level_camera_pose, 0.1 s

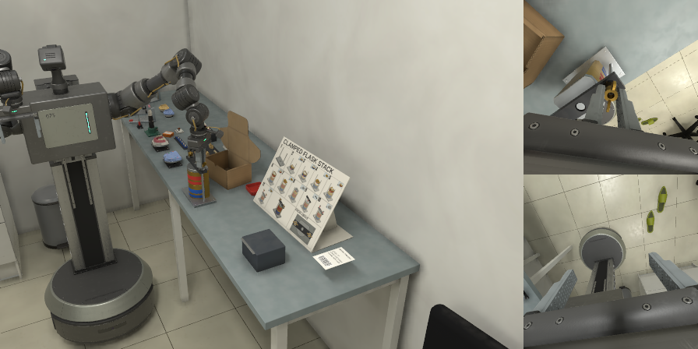R -888 688 1629, 0 100 0, -89 0 -45, 110. L -249 851 1731, 0 100 0, -37 0 -93, 19. Base. Camera 1039, 0 46 89, 100 1 0
R278672657500600500411500455110 L438713683500600500463500407019 B500500500

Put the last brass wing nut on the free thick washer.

L438713682500600500425500434007
